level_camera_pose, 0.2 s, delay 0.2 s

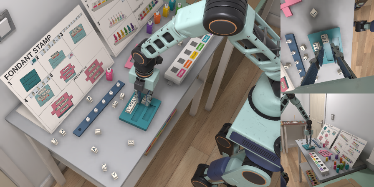R 13 1086 675, -1 100 -1, 91 1 -41, 26. Base. Camera 1156, 0 84 54, 100 0 0
R503771419499600499591501459026 B500500500

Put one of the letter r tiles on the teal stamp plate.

R498770399500600500598500479026
